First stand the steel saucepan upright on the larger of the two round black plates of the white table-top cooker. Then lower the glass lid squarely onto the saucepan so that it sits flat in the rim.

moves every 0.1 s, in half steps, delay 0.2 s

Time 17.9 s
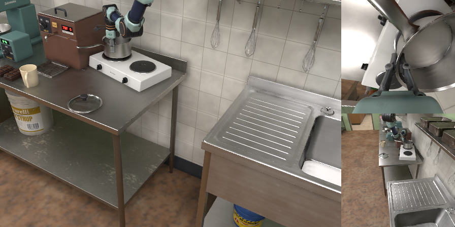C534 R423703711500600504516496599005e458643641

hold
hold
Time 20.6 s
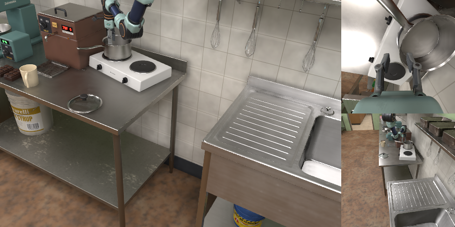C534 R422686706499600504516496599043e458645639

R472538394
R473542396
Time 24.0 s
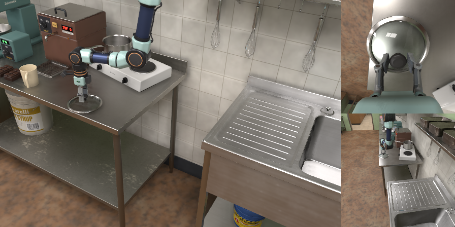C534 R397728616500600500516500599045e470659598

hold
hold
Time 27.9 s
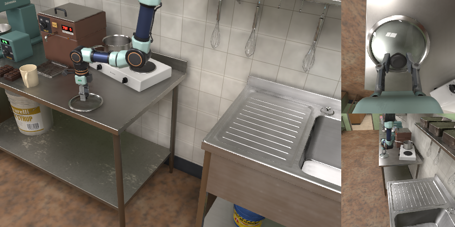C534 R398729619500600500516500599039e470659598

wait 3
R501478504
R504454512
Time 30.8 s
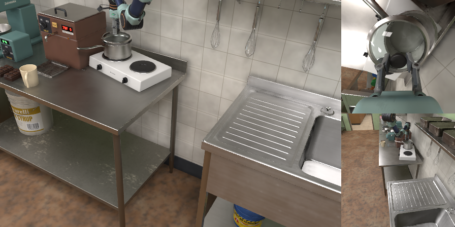C534 R429677723499600502515498599039e458636650

R507498525
R502498509500500500500
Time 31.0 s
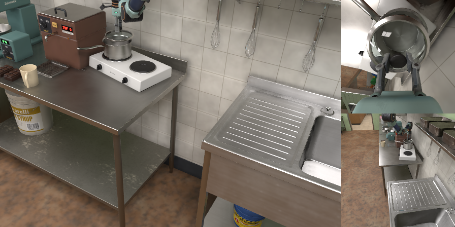C534 R431677730499600500515500599039e458629658

hold
hold
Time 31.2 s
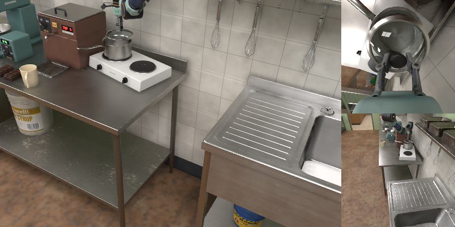C534 R431677732500600500515500599039e458626660

R480506498
R463514499
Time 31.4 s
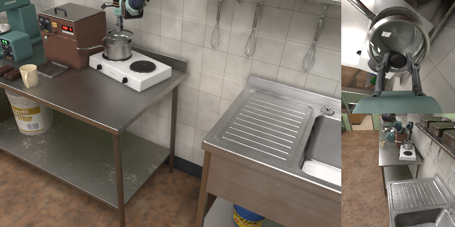C534 R431677732500600500515500599039e458626660

R470522501
R487526500
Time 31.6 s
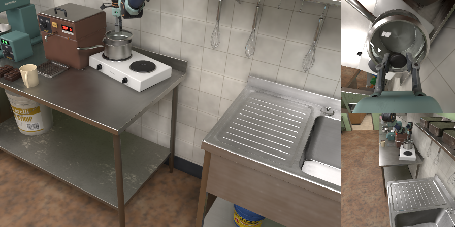C534 R429678732500600500515500599039e457625661

R497522500
R498516501
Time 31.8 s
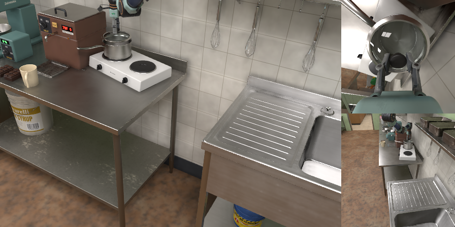C534 R426681732500600500515500599039e455624661

R498514501
R498512501
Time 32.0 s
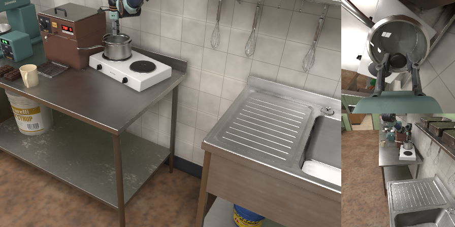C534 R426684732500600500515500599039e455624661

R500506500
hold
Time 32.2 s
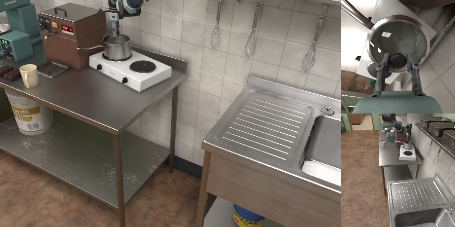C534 R426685732500600500515500599039e455623661

hold
R500502500500500500526
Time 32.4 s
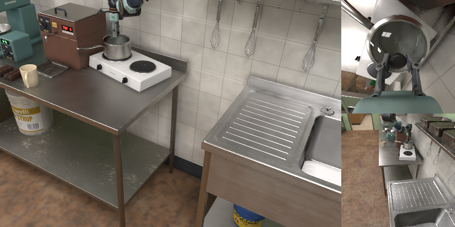C534 R426686732500600500515500599039e455623661

hold
hold
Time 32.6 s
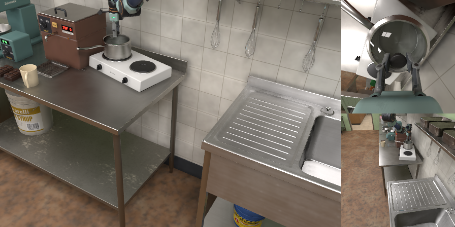C534 R426686732500600500515500599039e455623661

hold
hold
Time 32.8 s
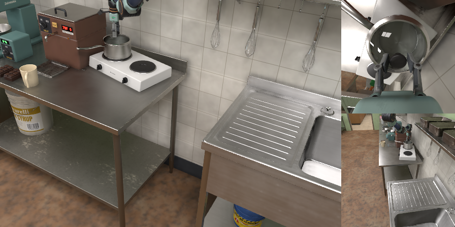C534 R426686732500600500515500599051e455623661

hold
R500498500500500500531
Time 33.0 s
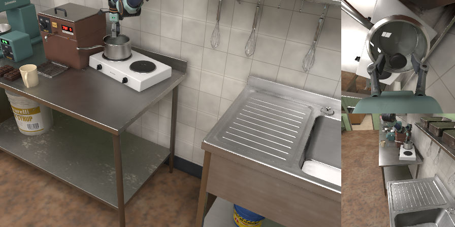C534 R426686732500600500515500599065e455623661

R500482500
R500466497
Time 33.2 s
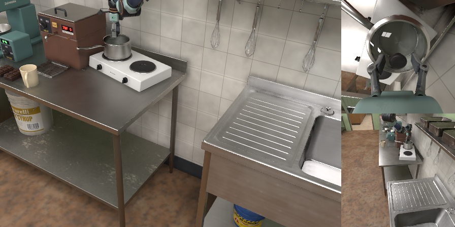C534 R426686732500600500515500599065e455623661

R506450485503500500500
R513442469507500502500
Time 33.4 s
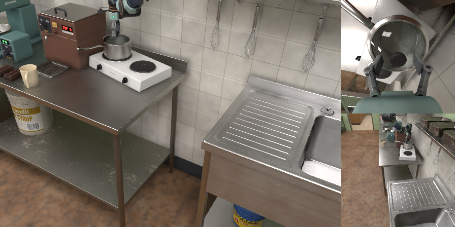C534 R426683732499600500515500599081e455624661

R520450451508500504500
R522462444507500502500
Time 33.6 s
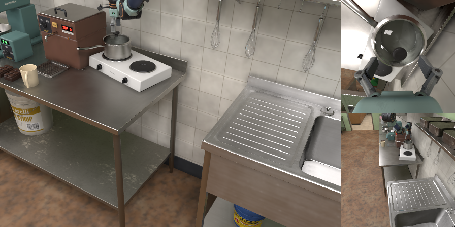C534 R426679731499600502515499599096e456626659

R519472454507500502500
R515480468505500503500
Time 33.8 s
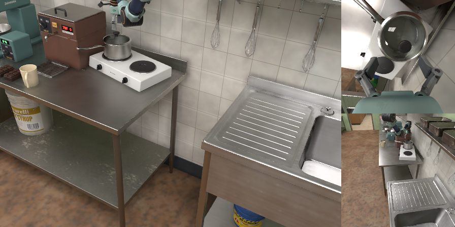C534 R429672724497600506515494599096e458633654

R507492484
hold
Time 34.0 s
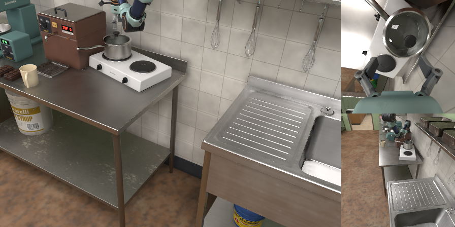C534 R431669719496599510515491598096e460638649

hold
hold
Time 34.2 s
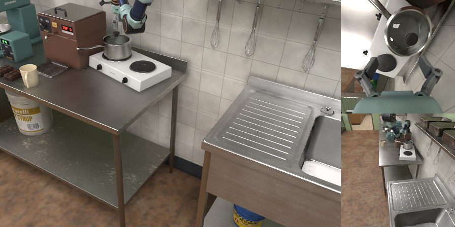C534 R431668718495599510516491598096e461640647

hold
hold
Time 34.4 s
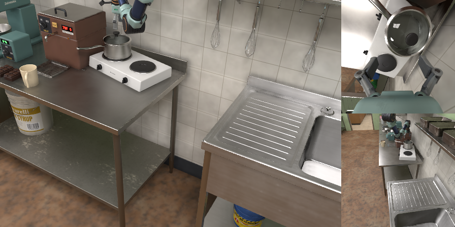C534 R431668718496599510516491598096e461640647

hold
hold
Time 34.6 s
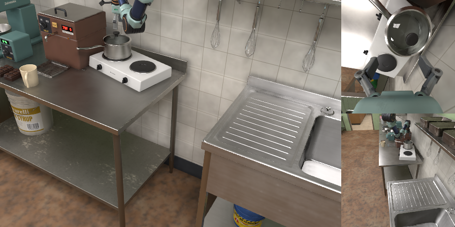C534 R431668718496599509515491598096e461640647

hold
hold
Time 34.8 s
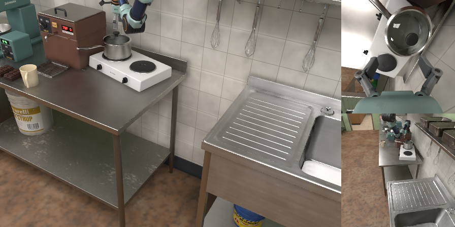C534 R431668718496599509515491598096e461639647

hold
hold
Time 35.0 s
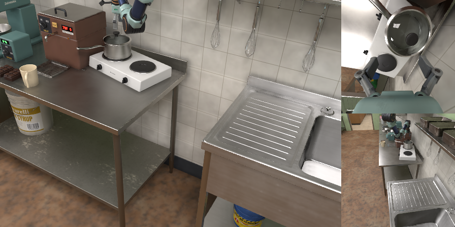C534 R431668718496599509515491598096e461639647

done
